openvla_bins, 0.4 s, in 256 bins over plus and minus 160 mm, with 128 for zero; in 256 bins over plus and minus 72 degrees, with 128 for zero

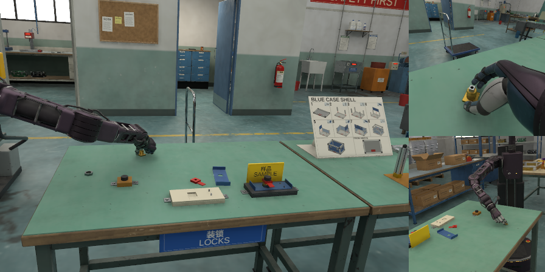R -271 67 1365, -43 61 67, 69 -26 68, 34, tips 13 16 104, 20 62 106, 5 63 105, -8 34 54, -18 34 49. Base. Camera 504, 5 -95 -30

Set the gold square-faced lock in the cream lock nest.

125 127 129 118 137 107 109 128 128 128 128 128 128 128 128 128 128 128 129 128 127 129 128 128 128
